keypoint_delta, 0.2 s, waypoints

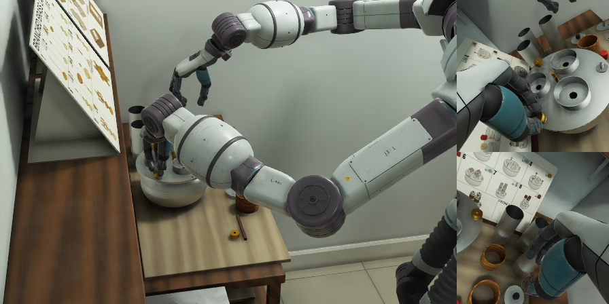R -107 969 1902, 1 100 0, -100 1 6, 32, tips 21 31 153, 34 84 155, 9 84 154. L -186 1007 1577, -1 100 0, 44 1 -90, 10, tips 22 -43 153, 33 -72 155, 10 -74 155. Base. Camera 1174, 0 52 85, 100 -1 0

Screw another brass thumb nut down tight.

R499500501500499500500499500t500500500i500500500m500500500 L500501502512500499495500499t500500500i502493502m500499501 B500500500
